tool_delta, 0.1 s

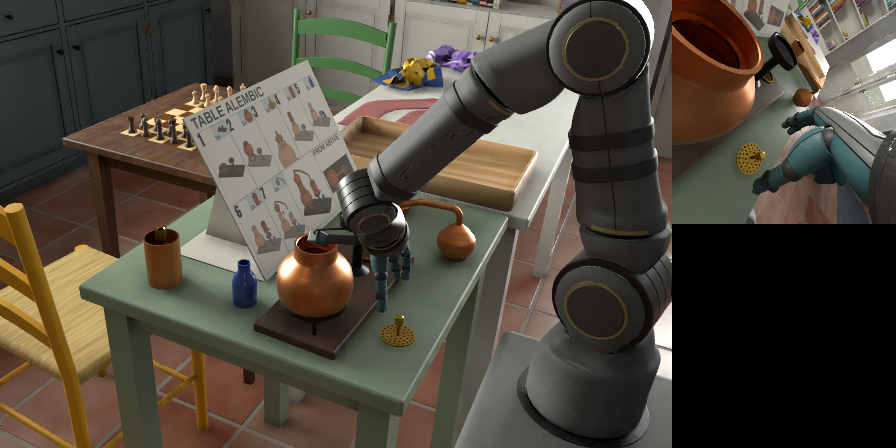R 105 554 818, 13 99 -5, 38 0 92, 78, tips 13 -6 104, 20 85 105, 6 84 105. Base. Camera 645, 2 48 88, 100 -4 0

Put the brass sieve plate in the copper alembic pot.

R496509523500496497500t500500500i499500500m500500500 B500500500
